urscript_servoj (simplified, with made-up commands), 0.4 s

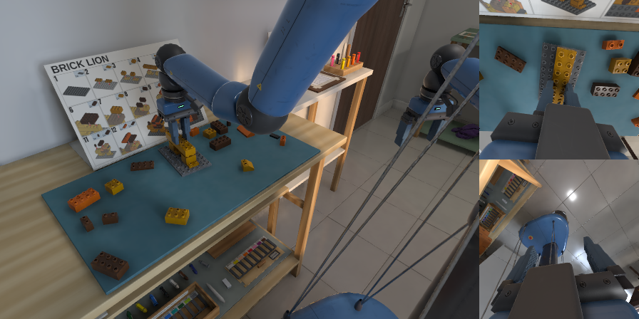R joints 12 -30 132 0 -102 0, 248 -250 92, 0 -1 -100, -21 -98 1, 94. L joints 17 20 79 0 -99 -5, 537 354 76, 0 0 -100, 21 -98 0, 24. Torso joints 805. Camera -216 516 539, 74 -34 -58, -41 -91 2
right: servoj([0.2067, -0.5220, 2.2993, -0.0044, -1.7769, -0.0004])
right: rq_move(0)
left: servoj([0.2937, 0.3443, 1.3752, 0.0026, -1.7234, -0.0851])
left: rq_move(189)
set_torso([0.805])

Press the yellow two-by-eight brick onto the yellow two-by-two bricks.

right: servoj([0.2016, -0.5197, 2.2958, -0.0053, -1.7765, 0.0045])
left: servoj([0.2948, 0.3487, 1.3693, 0.0036, -1.7232, -0.0863])
left: rq_move(254)
set_torso([0.806])
